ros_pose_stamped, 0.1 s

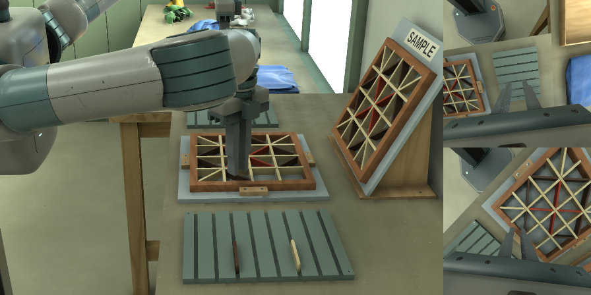R 538 -81 54, 0 0 -100, 77 64 0, 18. L 530 372 156, 0 0 -100, 0 100 0, 30. Camera 455 -1127 602, 4 90 -43, 100 -4 0
right_pose: {position: {x: 0.5380, y: -0.0807, z: 0.0542}, orientation: {x: -0.426, y: -0.905, z: -0.001, w: 0.000}}
right_gripper: {position: 0.0178}
left_pose: {position: {x: 0.5299, y: 0.3717, z: 0.1555}, orientation: {x: 0.000, y: 1.000, z: -0.001, w: 0.001}}
left_gripper: {position: 0.0301}

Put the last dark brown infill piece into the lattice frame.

right_pose: {position: {x: 0.5333, y: -0.1370, z: 0.0584}, orientation: {x: -0.496, y: -0.868, z: 0.000, w: 0.000}}
left_pose: {position: {x: 0.5300, y: 0.3714, z: 0.1555}, orientation: {x: 0.000, y: 1.000, z: -0.001, w: 0.001}}
